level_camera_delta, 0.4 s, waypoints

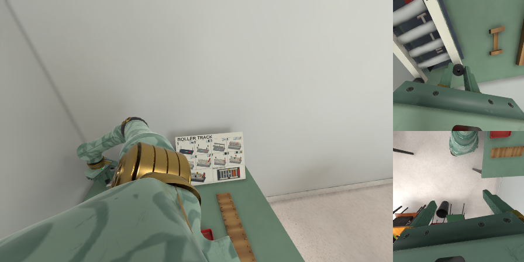R 377 85 -135, 0 100 0, -31 0 95, 110. L -474 591 451, 0 100 -1, -31 -1 -95, 25. Base. Head 72 32. Camera 1501, 0 53 85, 100 0 0

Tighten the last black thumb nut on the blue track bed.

R500500500 L500499501501513500475 B500500500 E500500
